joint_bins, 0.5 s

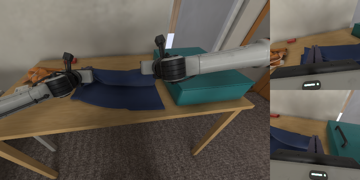R joints 111 46 -114 121 -149 71 -82, 612 -207 912, 89 -8 -44, -10 -100 -1, 4. L joints 78 34 -86 95 12 -49 77, 714 87 876, 92 -22 -31, -23 -97 1, 3. Torso joints 202. Base. Head -14 41. Camera 152 -21 1179, 73 -19 -66, -25 -97 0

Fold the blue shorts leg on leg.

108 129 117 156 96 153 157 2 109 141 124 149 90 129 150 0 128 128 128 128 128 128
